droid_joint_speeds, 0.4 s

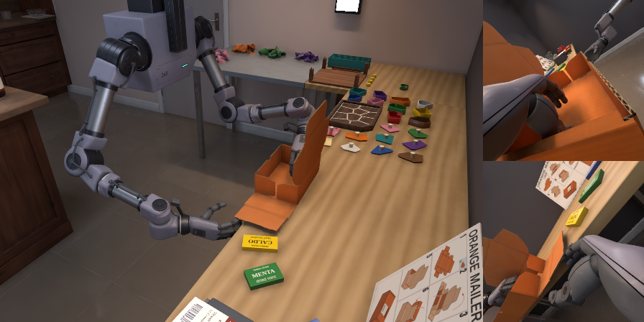R joints -13 32 92 129 -35 -1, 453 -258 825, 31 95 3, 93 -30 -20, 60, tips 15 9 124, 24 84 126, 5 85 125, -14 85 122, -36 84 109. L joints 27 -8 82 47 -90 -68, 562 35 848, 7 -33 -94, -19 92 -34, 47, tips 15 -16 124, 23 -78 125, 5 -78 125, -14 -78 122, -35 -78 109. Torso joints 439. Base. Camera 900 -1032 1551, -40 76 -51, 89 46 0

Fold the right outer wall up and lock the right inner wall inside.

[0.10, 0.14, 0.05, 0.22, -0.23, -0.60, 0.37, 0.000, 0.000, 0.000, 0.000, 0.000, 0.000, 0.000, 0.000, 0.000, 0.000, 0.000, 0.000, 0.000, 0.000, 0.000, 0.00, 0.00, 0.00, 0.00, 0.00, 0.00, 0.43, 0.001, -0.001, 0.002, 0.000, 0.000, 0.000, 0.000, 0.000, 0.000, 0.000, 0.000, 0.000, 0.000, 0.000, 0.000, 0.000, 0.000, 0.000, 0.000]
